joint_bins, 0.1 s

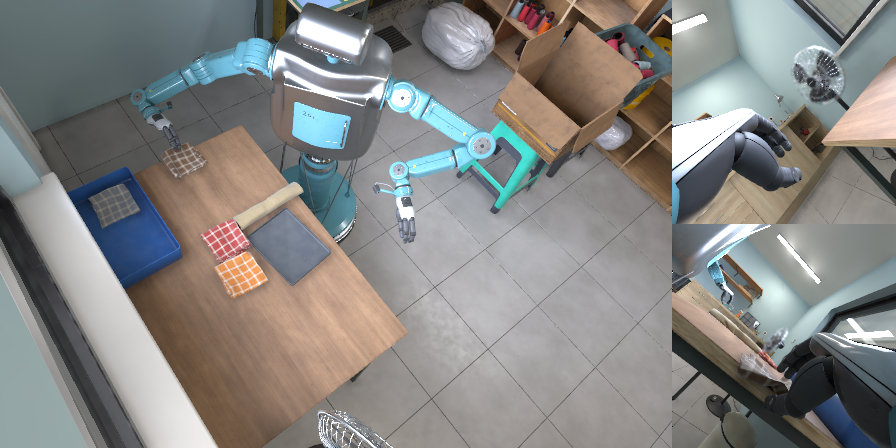R joints 163 135 -147 50 -42 102 62, 253 -512 19, 49 56 -67, 44 50 74, 38, tips 15 20 125, 21 73 125, 4 73 125. L joints 46 80 -88 139 -35 -88 114, 426 379 114, 59 26 -77, -70 -31 -64, 28, tips 15 -25 125, 21 -68 125, 4 -68 125. Torso joints 257. Base. Camera 1244 135 1505, -50 0 -87, -23 97 13

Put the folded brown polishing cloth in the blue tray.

127 129 128 132 128 126 129 101 128 128 128 128 128 128 128 128 128 128 128 128 128 128 128 128 75 128 128 128 128 128 128 128 128 128 128 128 128 128
